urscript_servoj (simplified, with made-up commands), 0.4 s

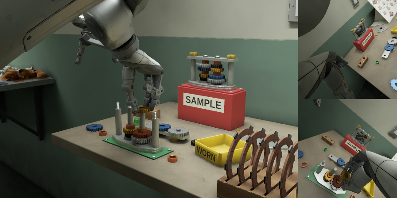R joints 119 29 -90 96 -96 62 -104, 521 156 107, 0 0 -100, 92 38 0, 30, tips 15 28 134, 25 74 135, 7 74 135, -11 46 60. L joints 18 85 20 125 84 -95 37, 500 480 189, 0 0 -100, -100 0 0, 104, tips 9 10 133, 25 -112 135, 6 -113 135, -11 -113 131. Torso joints 506. Camera 236 -559 303, 38 90 -23, 92 -39 -1
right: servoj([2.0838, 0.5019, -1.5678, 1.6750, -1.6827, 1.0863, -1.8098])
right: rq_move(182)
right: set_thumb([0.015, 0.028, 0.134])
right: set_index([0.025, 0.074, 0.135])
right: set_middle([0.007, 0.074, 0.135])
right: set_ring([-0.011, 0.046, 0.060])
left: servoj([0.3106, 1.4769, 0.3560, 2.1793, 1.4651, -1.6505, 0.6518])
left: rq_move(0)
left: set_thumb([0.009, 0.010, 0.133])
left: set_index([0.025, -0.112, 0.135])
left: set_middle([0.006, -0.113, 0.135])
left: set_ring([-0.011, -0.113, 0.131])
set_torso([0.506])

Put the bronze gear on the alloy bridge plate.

right: servoj([2.0924, 0.4251, -1.5377, 1.4976, -1.6207, 1.1101, -1.9264])
right: rq_move(221)
right: set_thumb([0.015, 0.044, 0.130])
right: set_index([0.024, 0.068, 0.134])
right: set_middle([0.006, 0.066, 0.132])
left: servoj([0.3106, 1.4763, 0.3547, 2.1775, 1.4643, -1.6496, 0.6503])
